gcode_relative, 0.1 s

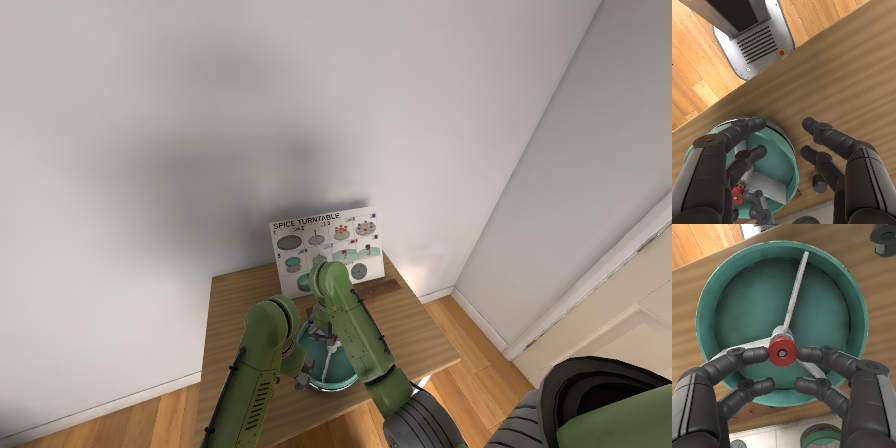R 439 -69 90, 0 0 -100, 17 99 0, 25, tips 19 -22 131, 18 20 131, -18 18 131, -18 -17 130. L 346 51 119, 0 0 -100, 43 90 0, 39, tips 18 27 147, 18 -28 147, -18 -28 146, -18 28 146. Base. Camera 116 -18 754, 77 -16 -61, -20 -98 0

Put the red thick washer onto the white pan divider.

T1 G91 G1 X-0.1 Y-0.2 Z-4.3 A0.0 B0.0 C0.0 S24.1
T1 M100 (thumb) 0.0 -1.3 0.6
T1 M100 (index) 0.0 1.4 0.5
T2 G91 G1 X0.0 Y0.0 Z0.0 A0.0 B0.0 C0.0 S39.4
